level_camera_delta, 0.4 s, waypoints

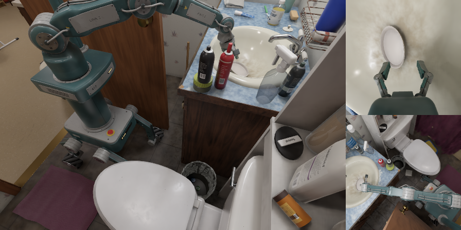R 290 549 772, 37 93 -3, -89 35 -29, 56. Base. Camera 889, -2 79 61, 100 2 0

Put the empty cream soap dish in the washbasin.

R476415502500500500514 B500500500
